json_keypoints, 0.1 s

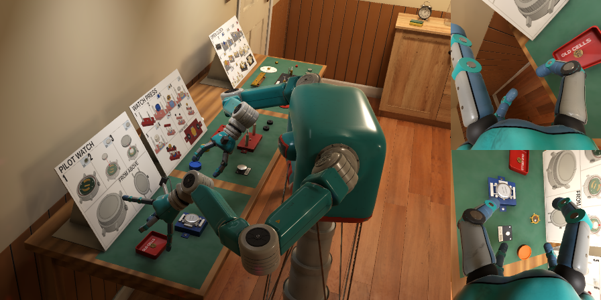R 394 -29 171, 56 39 -73, 55 -83 -2, 105, tips 0 -59 123, 59 0 123, 0 59 123, -59 0 124. L 553 272 142, 70 -1 -71, -21 -96 -20, 45, tips 0 29 111, 96 0 109, 0 -29 111, -96 0 108. Base. Camera 331 1489 1108, 0 -87 -50, -100 -3 5
{"right": {"points": [327.0, -76.4, 258.4, 359.2, 22.8, 172.1, 428.6, -81.2, 169.1], "thumb": [0.0, -59.2, 123.4], "index": [59.5, 0.0, 123.1], "middle": [0.0, 59.3, 123.3], "ring": [-59.4, 0.0, 123.5]}, "left": {"points": [468.9, 272.9, 227.4, 546.7, 241.2, 135.8, 560.1, 303.0, 148.7], "thumb": [0.0, 29.0, 111.5], "index": [96.2, 0.0, 108.6], "middle": [0.0, -28.9, 111.4], "ring": [-96.1, 0.0, 108.2]}, "base": [0.0, 0.0, 0.000]}

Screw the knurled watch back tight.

{"done": true}
